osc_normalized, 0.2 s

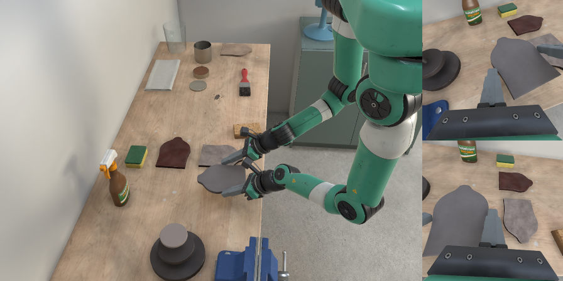R 321 -160 973, 77 -10 -63, -12 -99 2, 0. L 313 -20 972, 73 -25 -64, -34 -94 -2, 0. Base. Camera 268 766 1954, 8 -72 -69, -100 -5 -5

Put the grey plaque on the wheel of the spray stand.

[0.000, 0.005, 0.187, 0.000, 0.000, 0.000, 1.00, 0.001, 0.002, 0.187, 0.000, 0.000, 0.000, 1.00, 0.000, 0.000, 0.000]
